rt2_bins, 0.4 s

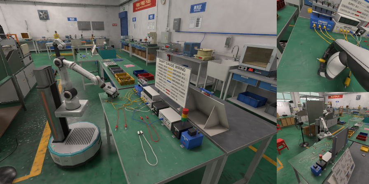R 540 21 817, 4 30 -95, 99 -13 0, 9, tips 25 45 154, 25 89 156, 9 62 105, -14 57 94, -30 55 85. Base. Camera 807 -1428 1554, 2 91 -42, 100 -2 0

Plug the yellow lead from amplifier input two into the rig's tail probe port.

0 128 128 127 128 128 128 250 128 131 128 128 124 129 128 128 128 128 128 128 128 128 128 128 128 128
